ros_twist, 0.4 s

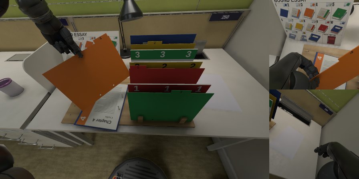R 370 -478 384, 0 0 -100, 100 0 0, 96, tips 15 -12 123, 21 106 124, 4 106 125, -13 107 122, -28 104 102. L 468 321 294, -16 -50 -85, -59 -64 49, 0, tips 16 -42 122, 23 -54 124, 6 -54 123, -10 -42 56, -22 -42 51. Base. Head 13 40. Camera 164 18 497, 62 17 -76, 22 -98 -4

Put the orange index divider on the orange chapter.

right_twist: {linear: {x: 0.000, y: 0.000, z: 0.000}, angular: {x: 0.00, y: 0.00, z: 0.00}}
right_gripper: {position: 0.096}
right_thumb: {thumb_x: 0.000, thumb_y: 0.000, thumb_z: 0.000}
right_index: {index_x: 0.000, index_y: 0.000, index_z: 0.000}
right_middle: {middle_x: 0.000, middle_y: 0.000, middle_z: 0.000}
right_ring: {ring_x: 0.000, ring_y: 0.000, ring_z: 0.000}
right_little: {little_x: 0.000, little_y: 0.000, little_z: 0.000}
left_twist: {linear: {x: -0.055, y: 0.023, z: -0.035}, angular: {x: -0.54, y: 0.42, z: 0.85}}
left_gripper: {position: 0.000}
left_thumb: {thumb_x: 0.000, thumb_y: 0.000, thumb_z: 0.000}
left_index: {index_x: 0.000, index_y: 0.000, index_z: 0.000}
left_middle: {middle_x: 0.000, middle_y: 0.000, middle_z: 0.000}
left_ring: {ring_x: 0.000, ring_y: 0.000, ring_z: 0.000}
left_little: {little_x: 0.000, little_y: 0.000, little_z: 0.000}
cmd_vel: {linear: {x: 0.000, y: 0.000}, angular: {z: 0.000}}
head: {pan: 0.00, tilt: 0.00}
